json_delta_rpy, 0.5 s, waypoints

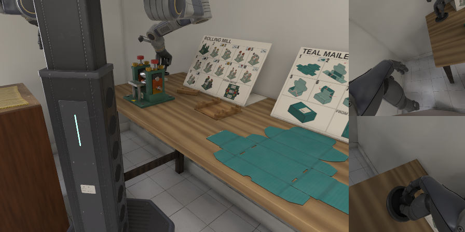R 628 -109 74, -8 5 -100, 93 -34 -10, 19, tips 15 29 124, 23 64 125, 6 63 125, -10 40 59, -21 40 54. L 373 377 242, 0 0 -100, -94 34 0, 84, tips 15 3 124, 24 -96 126, 7 -96 125, -10 -40 66, -22 -40 59. Base. Camera -750 -331 411, 91 10 -41, 11 -99 0

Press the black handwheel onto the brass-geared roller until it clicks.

{"right": {"position": {"x": -85.3, "y": -7.7, "z": 74.5}, "rotation": {"roll": 15.7, "pitch": 24.6, "yaw": -21.9}, "grip": 0.05, "thumb": {"thumb_x": 2.9, "thumb_y": 27.2, "thumb_z": -10.6}, "index": {"index_x": -2.0, "index_y": -13.9, "index_z": -4.9}, "middle": {"middle_x": -0.3, "middle_y": -13.8, "middle_z": -5.9}, "ring": {"ring_x": 0.0, "ring_y": 1.0, "ring_z": -2.4}, "little": {"little_x": -0.3, "little_y": 1.8, "little_z": -3.3}}, "left": {"position": {"x": -0.3, "y": -0.1, "z": -0.1}, "thumb": {"thumb_x": 0.1, "thumb_y": 0.6, "thumb_z": 0.0}, "index": {"index_x": -0.1, "index_y": 0.3, "index_z": 0.0}, "middle": {"middle_x": 0.0, "middle_y": -0.2, "middle_z": 0.0}, "ring": {"ring_x": 0.0, "ring_y": 0.0, "ring_z": -0.2}, "little": {"little_x": 0.7, "little_y": -0.1, "little_z": -0.5}}, "base": {"forward": 0.1, "left": -0.1, "turn_left": 0.0}}
